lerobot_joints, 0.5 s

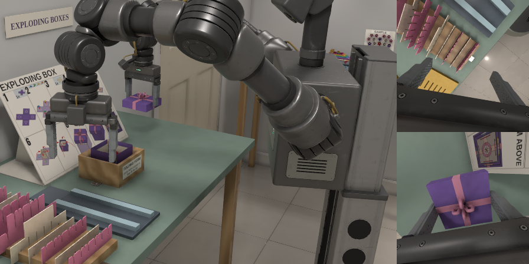R joints 126 32 -123 98 -74 27 84, 541 -291 140, 1 -1 -100, 92 -38 1, 93. L joints 140 32 -138 86 -77 42 -138, 543 379 232, 0 0 -100, -100 -3 0, 110. Torso joints 639. Base. Camera 261 1300 653, 5 -93 -36, -100 -7 5
{"right_j1.pos": 126.3, "right_j2.pos": 32.3, "right_j3.pos": -122.7, "right_j4.pos": 98.4, "right_j5.pos": -74.1, "right_j6.pos": 27.4, "right_j7.pos": 83.9, "right_grip.pos": 85, "left_j1.pos": 140.4, "left_j2.pos": 32.2, "left_j3.pos": -138.3, "left_j4.pos": 86.0, "left_j5.pos": -77.4, "left_j6.pos": 41.6, "left_j7.pos": -138.0, "left_grip.pos": 100, "t1.pos": 639.0, "forward.pos": 0.0, "left.pos": 0.0, "turn_left.pos": 0.0}

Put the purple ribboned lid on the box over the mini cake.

{"right_j1.pos": 121.5, "right_j2.pos": 13.3, "right_j3.pos": -115.1, "right_j4.pos": 92.6, "right_j5.pos": -71.1, "right_j6.pos": 29.3, "right_j7.pos": 98.5, "right_grip.pos": 83, "left_j1.pos": 140.4, "left_j2.pos": 32.2, "left_j3.pos": -138.3, "left_j4.pos": 86.0, "left_j5.pos": -77.4, "left_j6.pos": 41.6, "left_j7.pos": -138.0, "left_grip.pos": 100, "t1.pos": 638.6, "forward.pos": 0.0, "left.pos": 0.0, "turn_left.pos": 0.0}
